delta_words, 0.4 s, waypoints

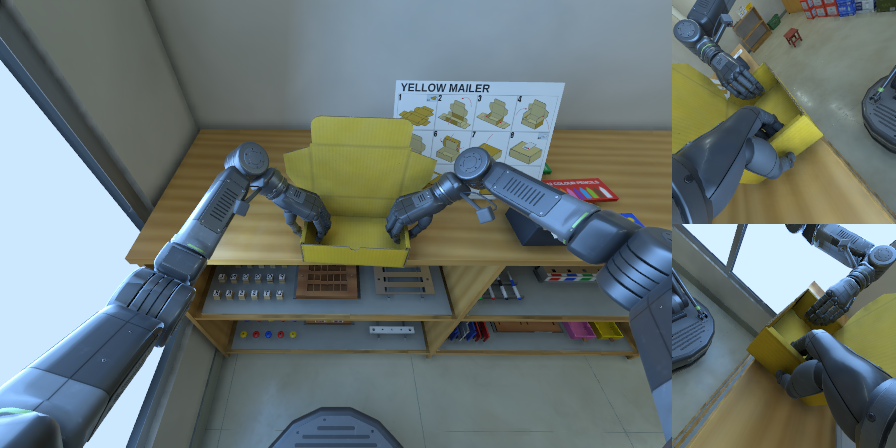R 164 543 428, -9 100 0, -99 -9 -14, 3, tips 16 42 121, 20 61 125, 5 58 124, -12 56 120, -28 58 109. L -67 540 436, 7 100 -1, -98 7 17, 23, tips 16 -33 123, 21 -71 125, 4 -70 125, -13 -71 122, -28 -68 109. Base. Head 0 47. Camera 570, 0 75 66, 100 0 0

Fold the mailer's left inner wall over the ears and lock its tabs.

R right 2 down 8 tipaway 0 close 3t500526486i499473487m500489495r501496499l500500500 L left 5 down 2 tipaway 0 close 17t501488496i500513497m500507499r500502499l500502500 B500500500
